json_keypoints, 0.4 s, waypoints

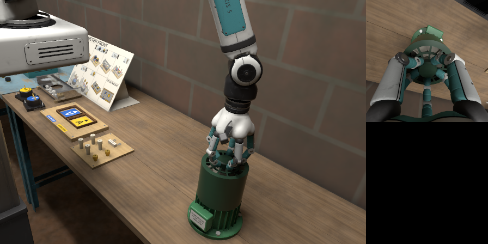R 385 -383 995, 0 0 -100, 53 85 0, 36, tips 0 -25 145, 25 -8 145, 16 22 146, -15 22 146, -24 -8 145. Base. Camera -166 -714 1437, 65 59 -48, 70 -71 9
{"arm": {"points": [385.7, -382.7, 1115.0, 370.5, -406.6, 995.0, 400.2, -358.6, 995.0], "thumb": [0.0, -25.2, 145.3], "index": [25.4, -8.5, 145.4], "middle": [15.8, 21.9, 145.9], "ring": [-15.4, 21.5, 145.7], "little": [-24.3, -7.7, 145.3]}, "base": [0.0, 0.0, 0.000]}

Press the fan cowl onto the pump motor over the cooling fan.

{"arm": {"points": [383.2, -380.5, 1101.6, 371.9, -398.0, 981.6, 393.6, -362.8, 981.6], "thumb": [0.0, -2.9, 132.0], "index": [-5.8, 1.9, 124.1], "middle": [-4.4, -5.9, 123.8], "ring": [4.5, -6.3, 123.6], "little": [6.6, 2.6, 124.3]}, "base": [-0.1, 0.0, 0.000]}
